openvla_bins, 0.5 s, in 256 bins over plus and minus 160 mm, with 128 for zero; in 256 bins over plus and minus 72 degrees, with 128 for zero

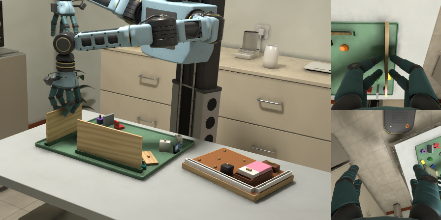R -391 -290 1746, -6 95 31, 63 28 -73, 112, tips 19 -66 131, 19 66 131, -19 66 131, -19 -66 131. L -328 -1 1471, -8 95 30, -87 -21 45, 15, tips 19 16 131, 19 -15 131, -19 -15 131, -19 15 131. Base. Camera 577, 6 -95 -31

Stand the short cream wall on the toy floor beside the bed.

128 128 128 128 128 128 255 128 128 128 128 128 128 128 128 128 128 128 128 128 128 128 128 128 128 0 128 121 128 128 134 128 128 134 128 128 121 128 128 128 128
